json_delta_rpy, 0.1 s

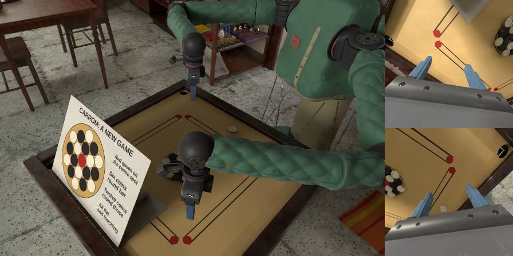R 688 9 151, 0 0 -100, -38 -93 0, 80. L 889 502 140, 0 0 -100, -60 -80 0, 80. Base. Camera 1083 918 819, -30 -69 -66, -92 38 2

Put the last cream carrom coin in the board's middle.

{"left": {"position": {"x": 3.6, "y": 5.4, "z": 3.3}}}
